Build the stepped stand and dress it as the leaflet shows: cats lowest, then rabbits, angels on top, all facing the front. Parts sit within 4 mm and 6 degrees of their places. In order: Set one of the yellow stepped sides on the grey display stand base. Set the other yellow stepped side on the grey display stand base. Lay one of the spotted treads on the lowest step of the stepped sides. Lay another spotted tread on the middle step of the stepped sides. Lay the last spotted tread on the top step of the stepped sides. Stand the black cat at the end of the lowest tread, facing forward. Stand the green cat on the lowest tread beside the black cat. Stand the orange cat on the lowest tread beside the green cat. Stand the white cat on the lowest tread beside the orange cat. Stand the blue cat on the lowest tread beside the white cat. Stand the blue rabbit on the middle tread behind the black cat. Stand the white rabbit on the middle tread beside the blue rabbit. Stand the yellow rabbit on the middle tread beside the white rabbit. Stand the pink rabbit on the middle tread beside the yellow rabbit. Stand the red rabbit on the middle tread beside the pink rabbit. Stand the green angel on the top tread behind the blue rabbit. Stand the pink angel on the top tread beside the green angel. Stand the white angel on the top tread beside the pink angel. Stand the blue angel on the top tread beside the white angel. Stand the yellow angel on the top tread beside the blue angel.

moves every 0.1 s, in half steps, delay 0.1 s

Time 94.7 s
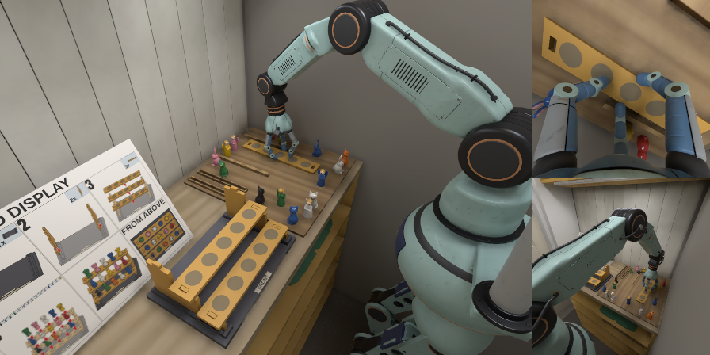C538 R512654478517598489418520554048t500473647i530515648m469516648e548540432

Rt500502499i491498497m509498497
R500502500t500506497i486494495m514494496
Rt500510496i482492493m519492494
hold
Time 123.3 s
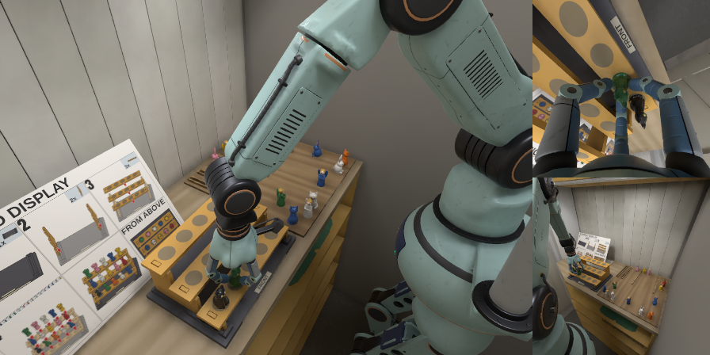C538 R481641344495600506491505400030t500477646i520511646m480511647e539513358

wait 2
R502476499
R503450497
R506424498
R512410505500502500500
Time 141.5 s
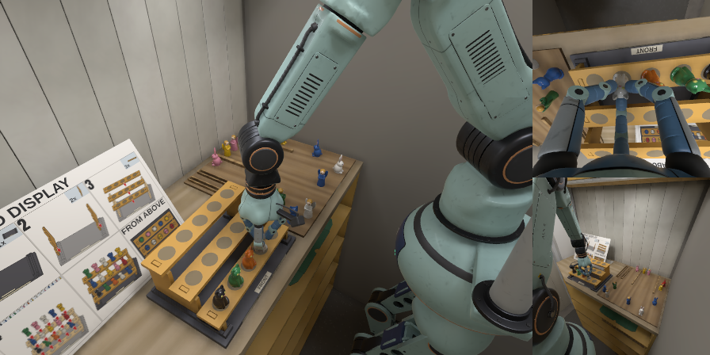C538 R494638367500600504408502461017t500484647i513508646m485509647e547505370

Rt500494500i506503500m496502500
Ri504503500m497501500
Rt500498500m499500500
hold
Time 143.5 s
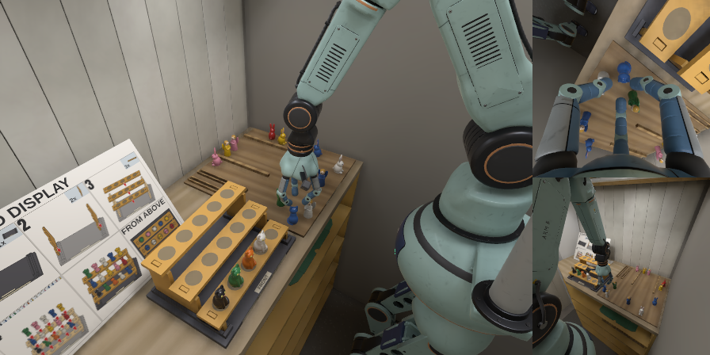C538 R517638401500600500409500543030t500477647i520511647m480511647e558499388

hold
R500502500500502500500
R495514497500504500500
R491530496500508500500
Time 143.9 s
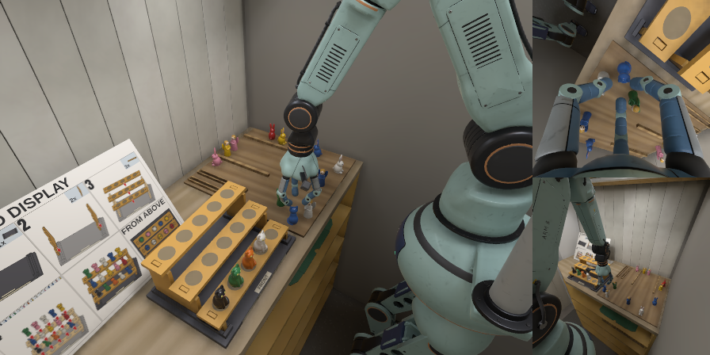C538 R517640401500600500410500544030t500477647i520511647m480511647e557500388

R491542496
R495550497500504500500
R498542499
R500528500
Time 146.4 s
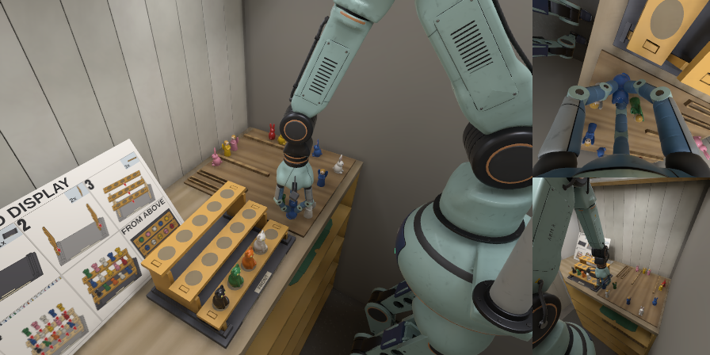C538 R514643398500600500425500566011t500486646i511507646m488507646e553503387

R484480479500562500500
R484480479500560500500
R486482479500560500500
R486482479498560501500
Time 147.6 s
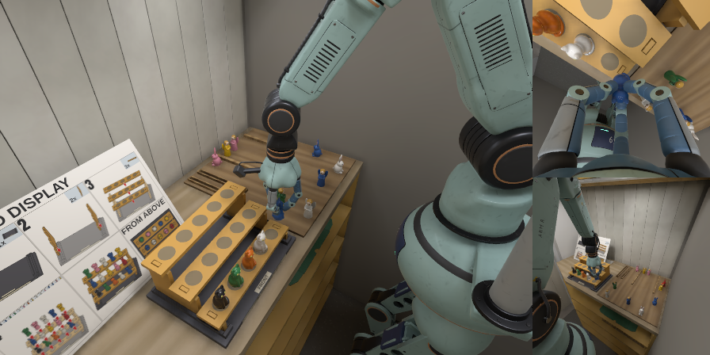C538 R504631384500600500545500589011t500486646i511506646m488507646e557499379

R484484479500560500500
R484502479498560501500
R487522481499554502500
R491538488500534500500
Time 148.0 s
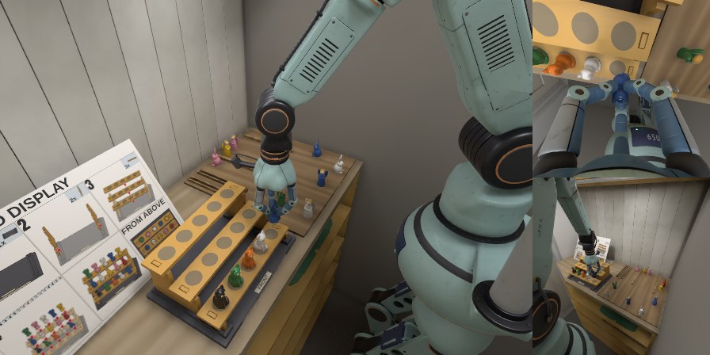C538 R500631380500600500582500557011t500486646i511506646m488507646e555499377

R497544495500516500500
R499530498
hold
hold
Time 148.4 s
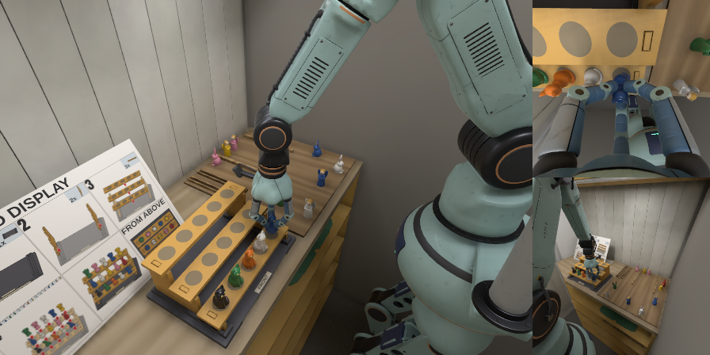C538 R500637379500600500586500551011t500486646i511506646m488507646e551502377

R500500500
hold
R501508502501498504500
R503514503502496506500i488493493m512491493
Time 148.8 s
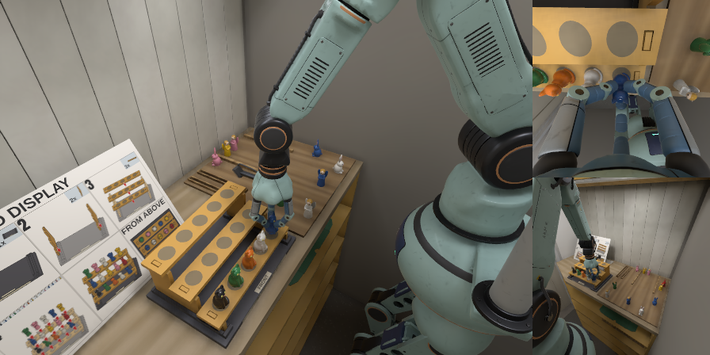C538 R500637379498600500586501552011t500486646i511506646m488507646e551503377

R502518501502496506500
R501518502t500508496i491495495m509493495
R500512500501498502500t500503499i497498499m503498499
R500504500t500499500i501500500m499501500
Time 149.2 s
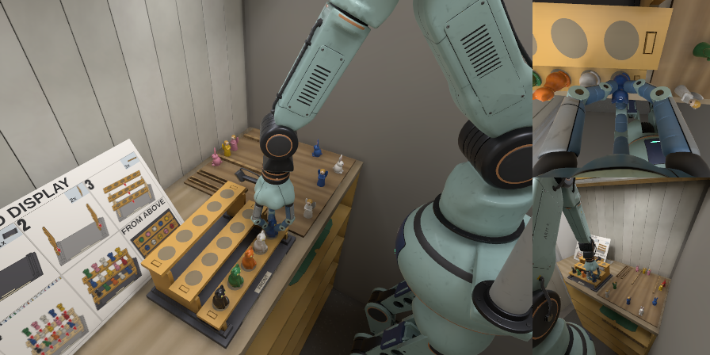C538 R500641379496600501584503554012t500485646i511506646m488507646e549504377

Rt500497500i503501500m498502500
Rt500495500i505502500m496503500
Rt500492500i508505500m493504500
Rt500493500i508505500
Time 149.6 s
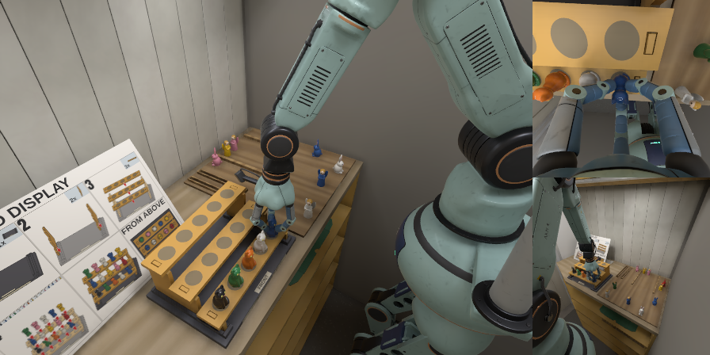C538 R500641379496600501584503554022t500480646i516508646m484510646e549504377

Rt500497500i505503500m496502500
Ri501501500
hold
hold
R500476500
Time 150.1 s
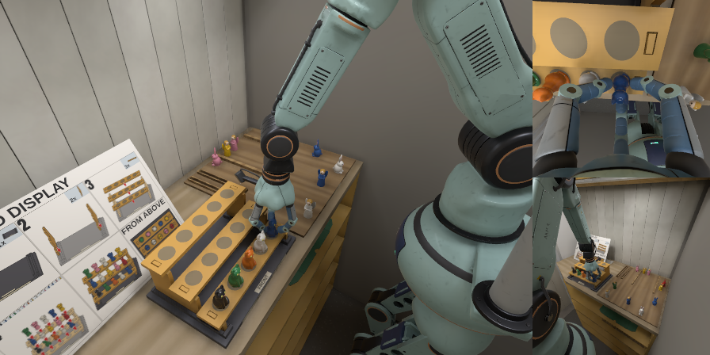C538 R500641379496600501584503554030t500477646i520511646m480512647e549504377

R502448501
R507420502
R511408511
R521434546501502498500
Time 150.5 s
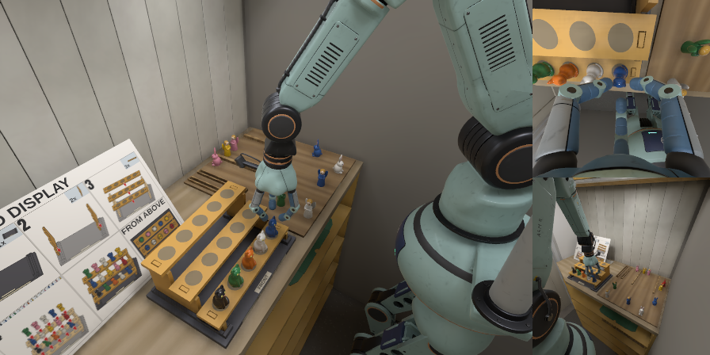C538 R501626380495600501584504554030t500477646i520511646m480512647e561496376

R530470581500504494500
R534498599498504494500
R536508604498504494500
R538514604500502494500
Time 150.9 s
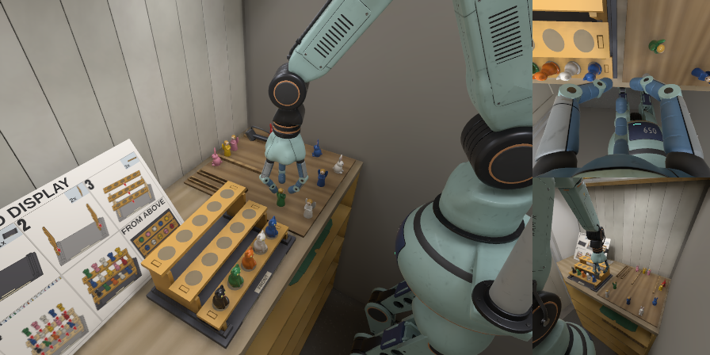C538 R509622400499600500586501551030t500477646i520511646m480512647e566494384

R535514602502502493500
R536516604502504493500
R536514604500504494500
R538514604501504496500
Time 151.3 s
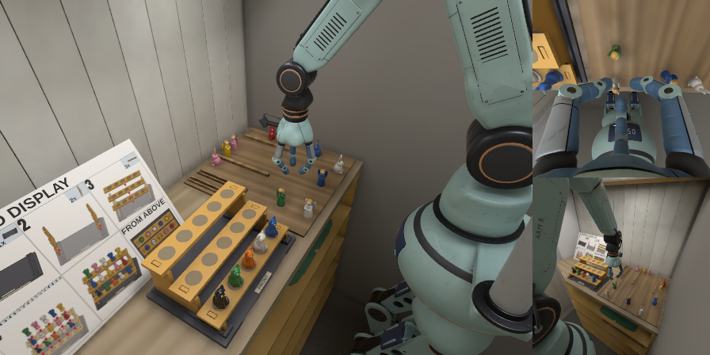C538 R517626422503600499587497549030t500477646i520511646m480512647e565497393

R536514604503504495500
R536516604502502493500
R536514604500502494500
R535514602500504494500
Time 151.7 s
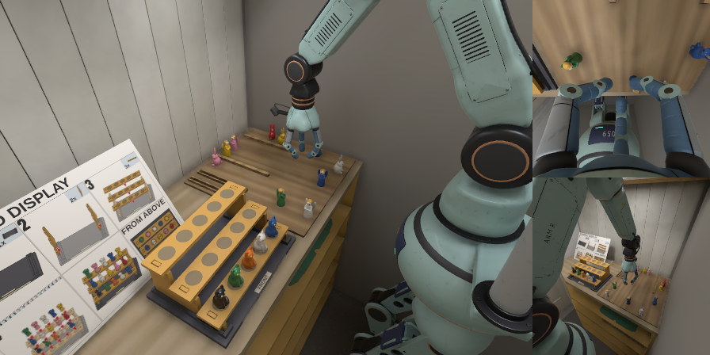C538 R525628442507600499588495548030t500477646i520511646m480512647e565500402

R535514602502504493500
R536514604503502495500
R535514602501502496500
R537514602500504494500
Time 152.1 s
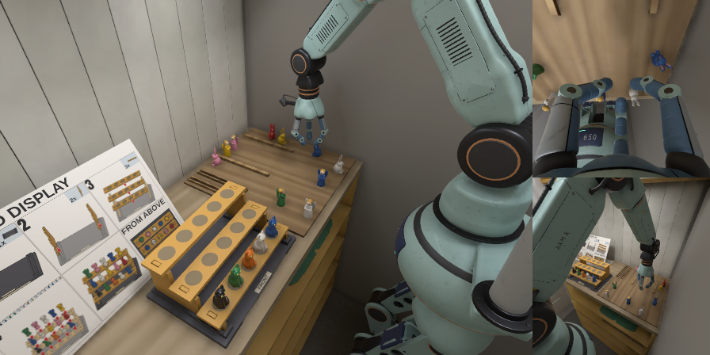C538 R534632468511599499589491545030t500477646i520511646m480512647e565509417

R534516597502504493500
R526524568
R516530537
R506520513
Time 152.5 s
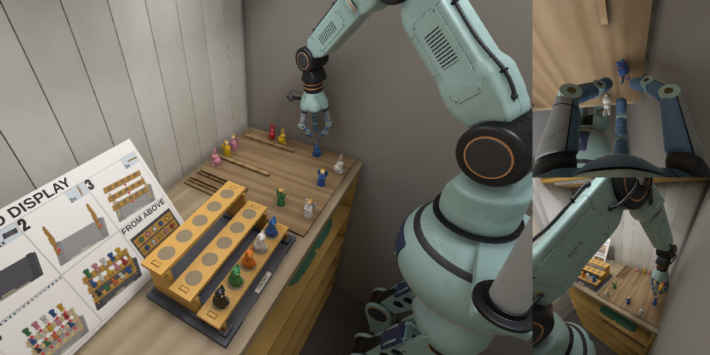C538 R540637483514599499589488544030t500477646i520511646m480512647e565517427

hold
R500500500500500500500
hold
hold
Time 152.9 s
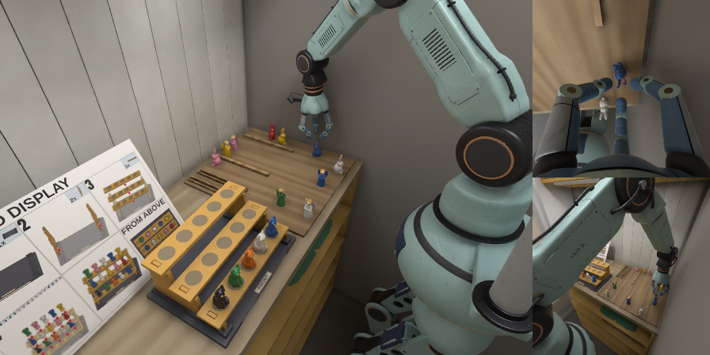C538 R540638483514599499589488544030t500477646i520511646m480512647e565517428

R501516498500502500500
R505534495500506500500
R507548494
R507554496
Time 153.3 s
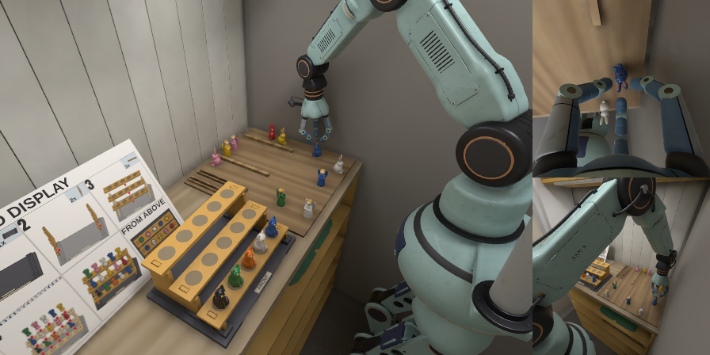C538 R541642483514599498590488541030t500477646i520511646m480512647e565519429

R506546498
R504530501
R502514499
hold
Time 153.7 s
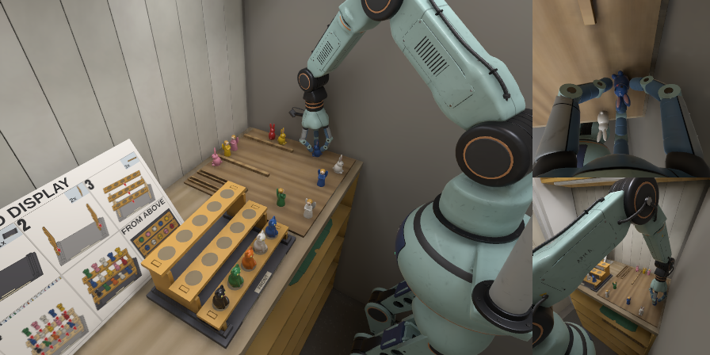C538 R542651482514599498590488541030t500477646i520511646m480512647e563524432

R500500500
Rt500504500i497498500m504498500
hold
Rt500504500i496498500m504498500
Rt500504500i496498500m504497500
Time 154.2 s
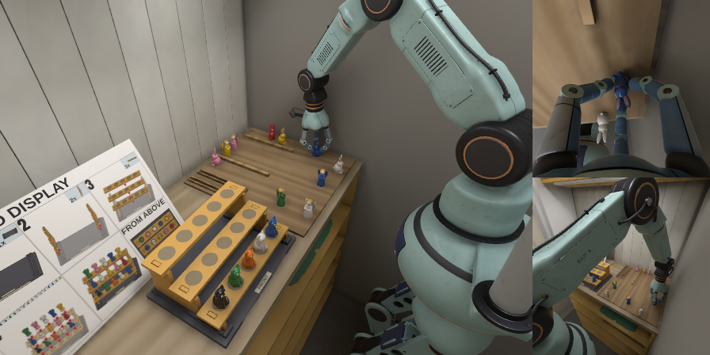C538 R542651482514599498590488541024t500480646i517510646m483510647e563524432

Rt500504500m504497500
Rt500504500i496498500m504497500
Rt500502499i497498499m503498498
Rt500506497i492495496m508495495
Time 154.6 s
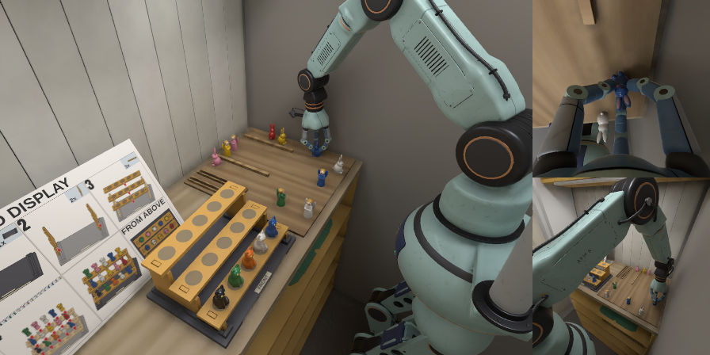C538 R542651482514599499590488541019t500483647i515509647m485509647e563524432

Rt500510495i487492493m513493492
Rt500510495i487492492m514493492
Rm513493493
Ri488493493
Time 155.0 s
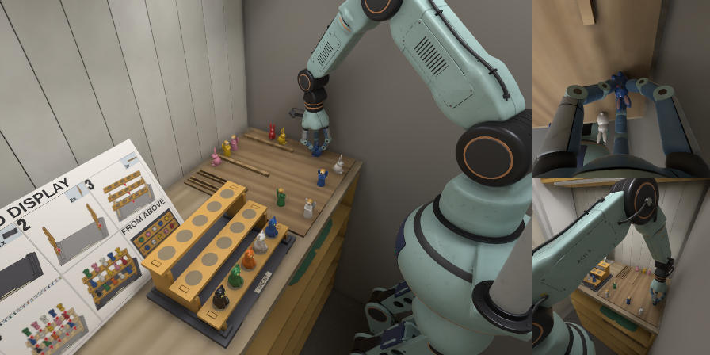C538 R542651482514599498590488541016t500484646i514508646m486508646e563524432

hold
hold
R499476498
R496452491500496500500
R483438467499484502500
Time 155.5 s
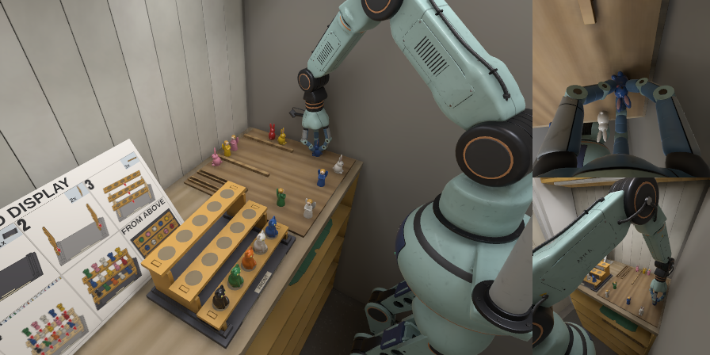C538 R542648482514599499590488542016t500484646i514508646m486508646e564521430

R468436442497470503500
R457454422497458503500
R450476412495452503500
R449486408495450503500
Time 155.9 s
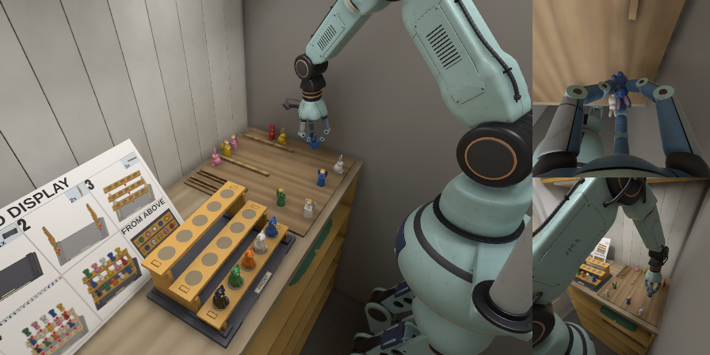C538 R534637469512599500577491563016t500484646i514508646m486508646e563511418

R448488406495448505500
R448488404495448505500
R448488406495448505500
R446488407497448505500
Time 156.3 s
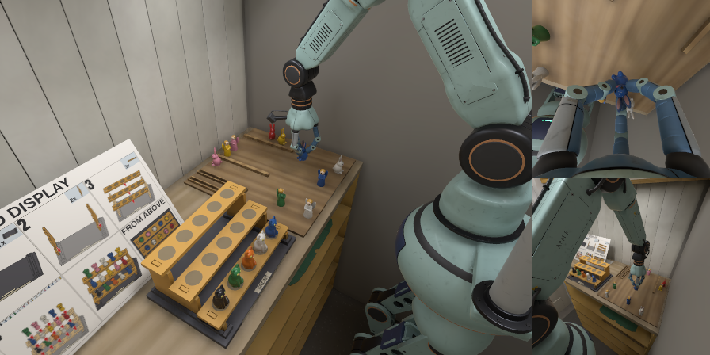C538 R522634448508600501547495588016t500484646i514508646m486508646e560505406

R446488407497448505500
R448488406497448503500
R449488408497450505500
R449488408499450504500
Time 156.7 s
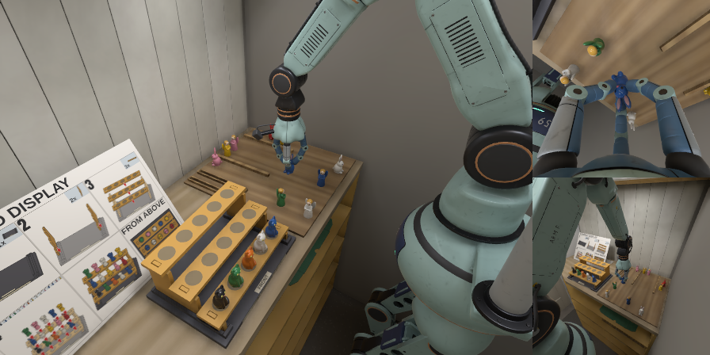C538 R511631428504600503510497600016t500484646i514508646m486508646e558502396

R449488408499448504500
R446488407499448502500
R446488405499448502500
R446488405501448504500
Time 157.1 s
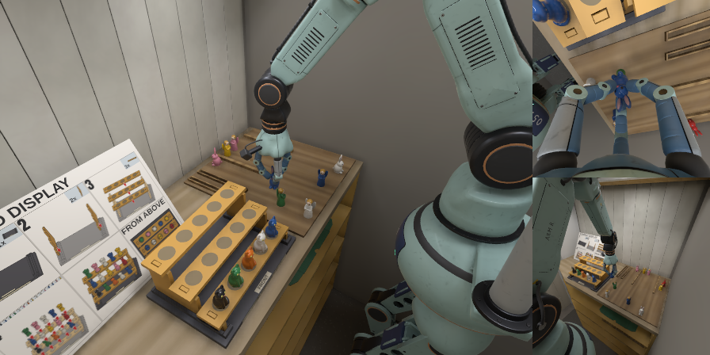C538 R499628407501600504471497596016t500484646i514508646m486508646e555501386

R448488406501448504500
R448486406501448504500
R449488408501450504500
R446488407503448503500
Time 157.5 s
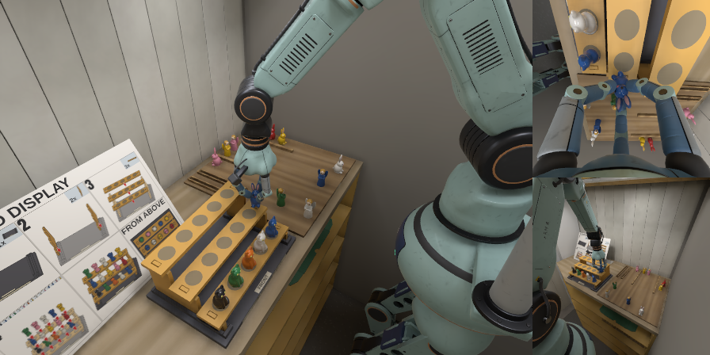C538 R487626387497600505437494577016t500484646i514508646m486508646e551502377

R446488407502448501500
R446488405502448501500
R448488406503448503500
R448488406505448503500
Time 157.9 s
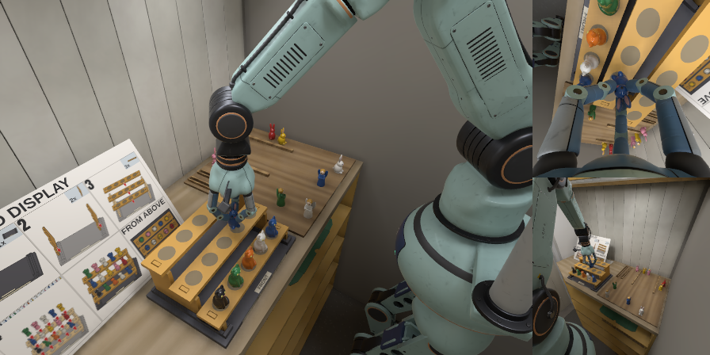C538 R475623366493600506412491546016t500484646i514508646m486508646e546505368

R447488409505450503500
R447494409505450503500
R453506415505452503500
R468524442504468501500
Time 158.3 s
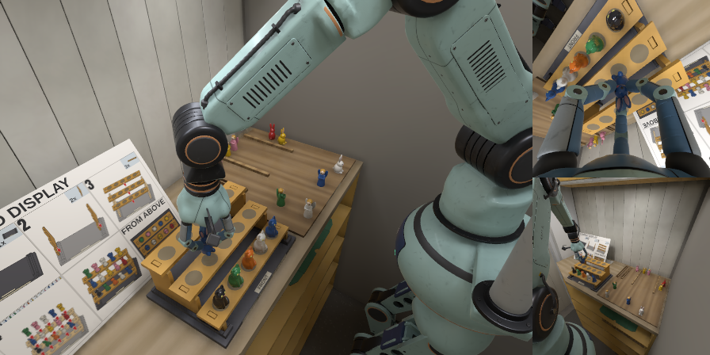C538 R464621346489599507401489509016t500484646i514508646m486508646e540512358

R485538473502486501500
R496528493
R499510498498498501500
R500500500
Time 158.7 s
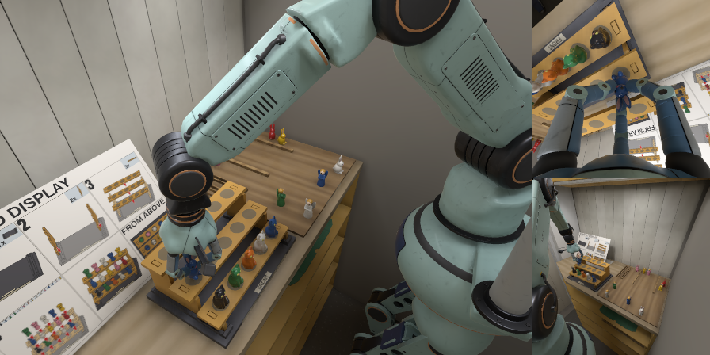C538 R460627340488599507401488498016t500484646i514508646m486508646e537515356

hold
hold
R500508500501500502500
R502516499501500504500
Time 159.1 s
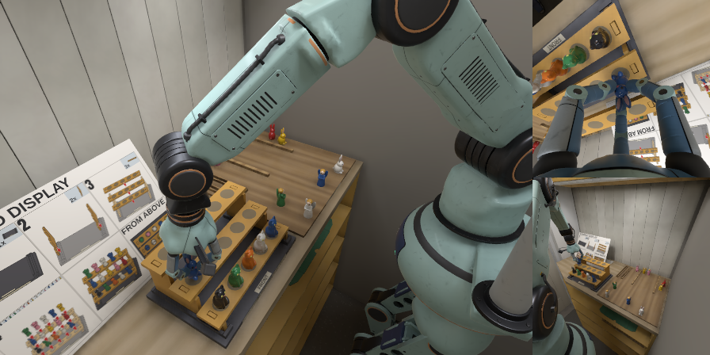C538 R460627340488599507401488498016t500484646i514508646m486508646e537516356

R502518499
R500514500t500507497i491494495m509495496
R498508501t500502499i497498499m503498499
Rt500499500i501501500m499501500
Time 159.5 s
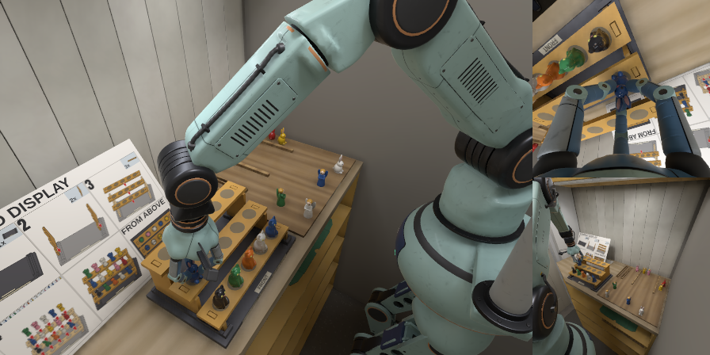C538 R461631340487599507401487498017t500484646i514508646m486508646e536516356

Rt500497500i503502500m497502500
Rt500496500i504502500m496502500
Rm497502500
Rm497502500
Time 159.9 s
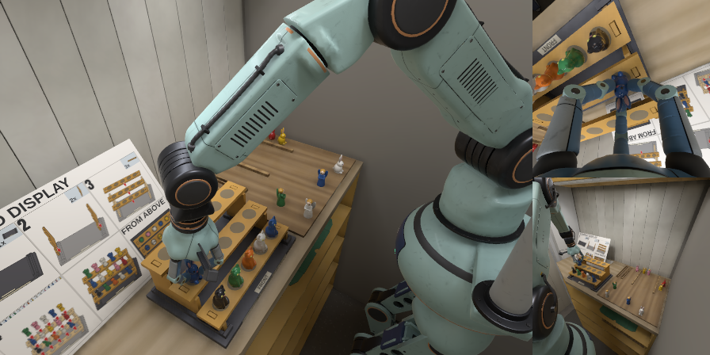C538 R460631340487599507401487498024t500480646i517510646m483510646e536517356

Rt500498500i501501500
Ri501501500
hold
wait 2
R504476499
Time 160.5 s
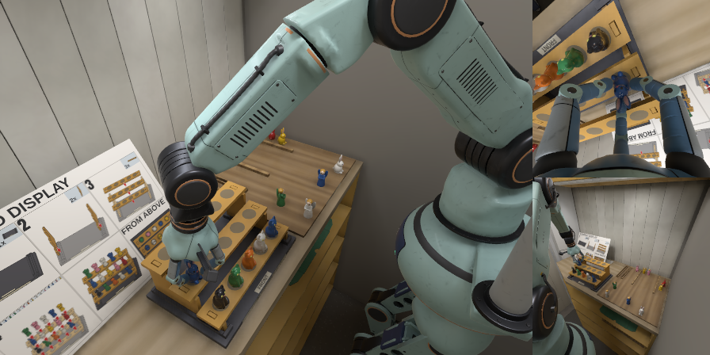C538 R460631340487599507401487498029t500478646i519511646m481511646e536517356

R508450498
R514424496
R521412503
R539434529498504499500
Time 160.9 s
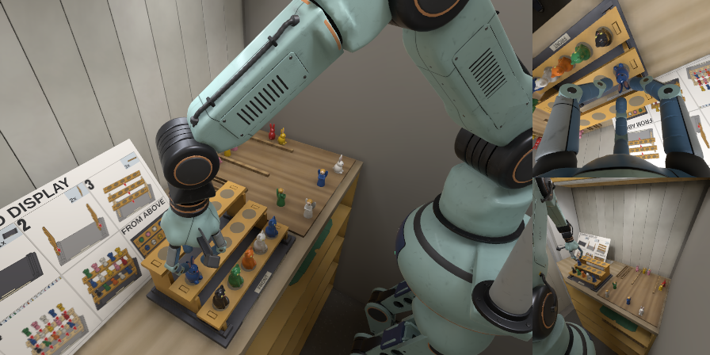C538 R463616340486599507401486498029t500478646i519511646m481511646e544509357

R555470560497508497500
R562496577497510497500t500499500
R566512584497512497500
R566518584499512496500
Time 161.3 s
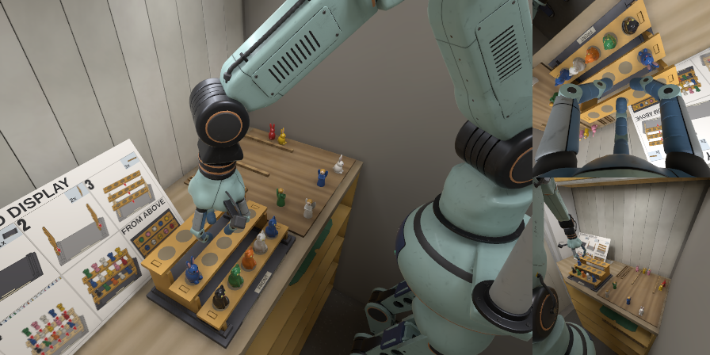C538 R476613355488599505401488505029t500477646i520511646m481511646e554500365

R566518584499510496500
R565518582499510498500
R567518582498510499500
R568516584497510497500
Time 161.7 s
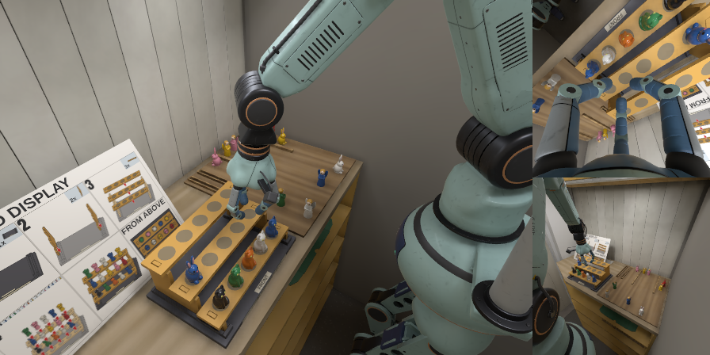C538 R491617373490599504401489513030t500477646i520511646m481511646e562495373

R566516584499512496500
R565518582499512496500
R565518582499510496500
R566518584499510496500
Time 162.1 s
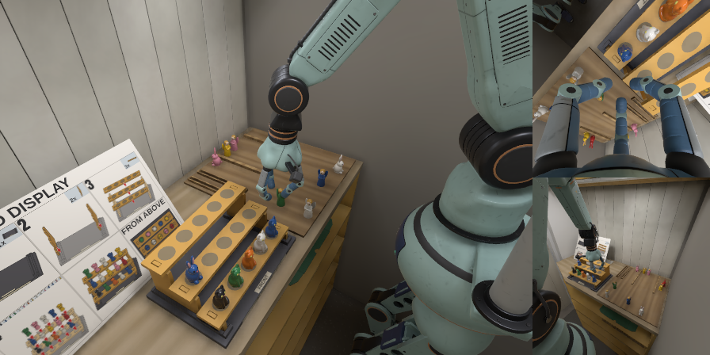C538 R505621391492600503403492521030t500477646i519511646m481511646e568493379

R565516582499510496500
R565516582499510498500
R566518584499512498500
R565518582499512496500
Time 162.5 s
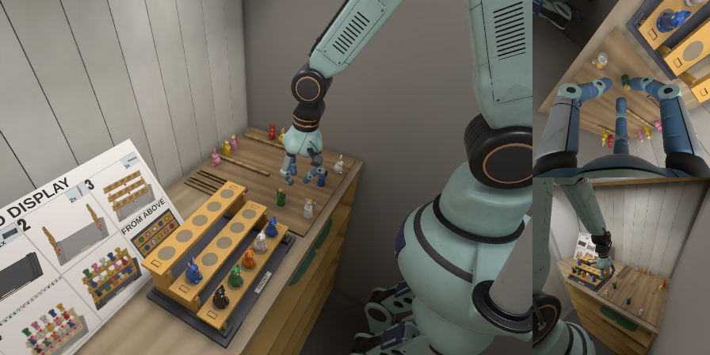C538 R520625409494600502405493529030t500477646i519511646m481511646e572492386

R565518582501510496500
R566518584501510496500
R563516583499512496500
R564516585499512496500
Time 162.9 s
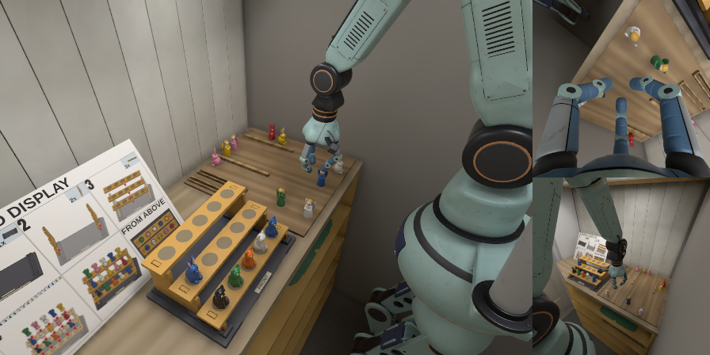C538 R534628427496600501407496537030t500477646i519511646m481511646e574493394

R566518584501510496500
R566518584501510496500
R563516583499510496500
R563516583499510496500
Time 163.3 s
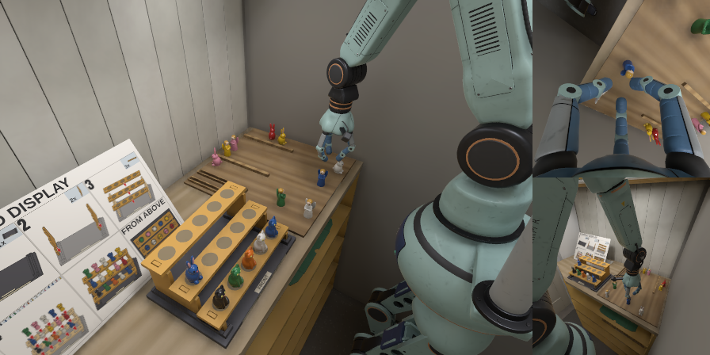C538 R547632443498600500410498543030t500477646i520511646m481511646e576495402

R560520579501510496500
R541526555501508498500
R522530529
R507522511
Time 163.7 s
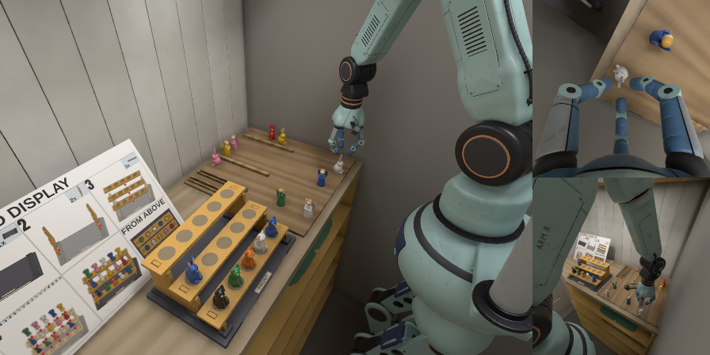C538 R559637457499600499413500549030t500477646i519511646m481511646e578500413

R501508502
hold
hold
R499514498
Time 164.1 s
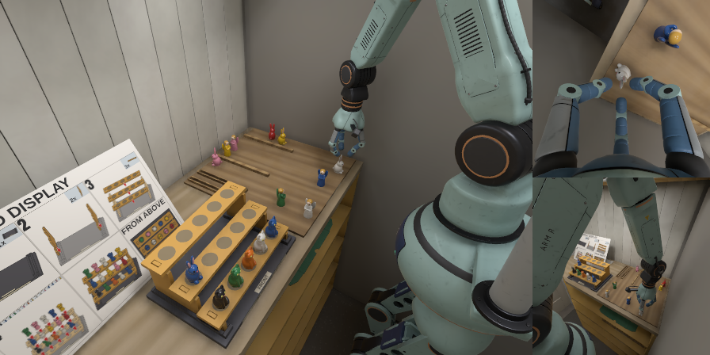C538 R559638458500600500413500549030t500477646i519511646m481511646e578501415

R498530499
R498544499
R498548501500502500500
R500540500
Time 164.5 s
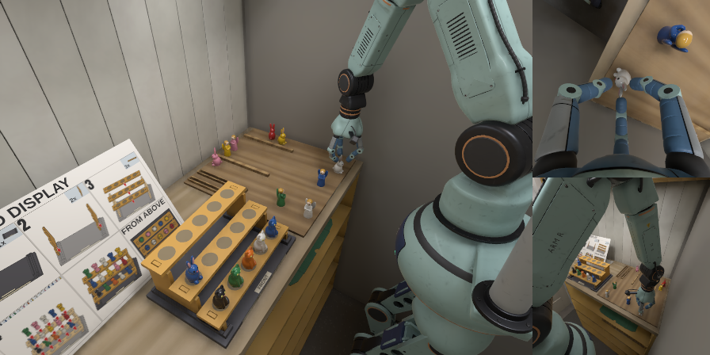C538 R559647458500600500413500550030t500477646i519511646m481511646e575506421

R500526500
R500512500
hold
hold
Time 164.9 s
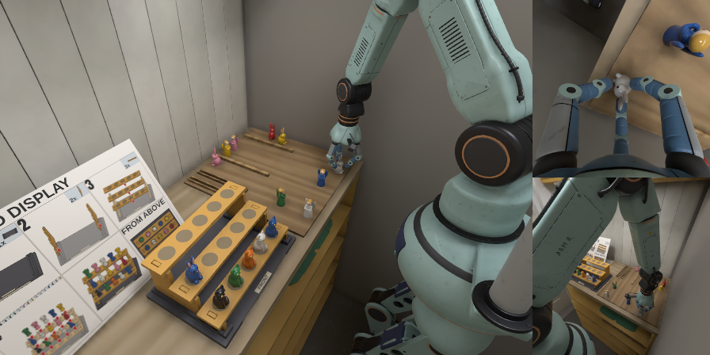C538 R559650458500600500413500550030t500477646i519511646m481511646e573509423

Rt500504500i496498500m504498500
hold
Rt500504500i496498500m504498500
Rt500504500i496498500m504498500
Rt500504500i496498500m504497500
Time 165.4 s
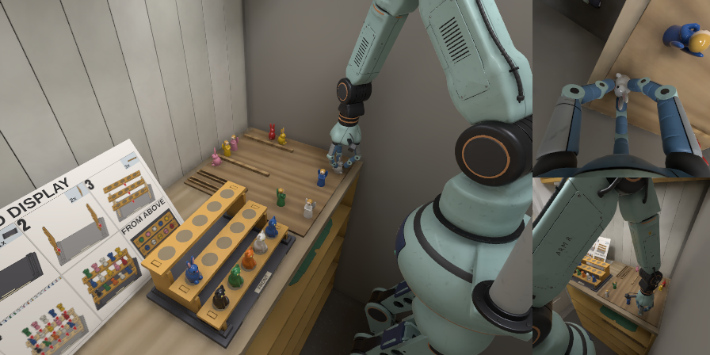C538 R559650458500600500413500550021t500481646i516509647m484510647e573509423

Rt500499500i498499500m500499500
Rt500503498i495497497m505497497
Rt500508496i490494494m510494494
Rt500512495i487492492m514492492
Ri488493493
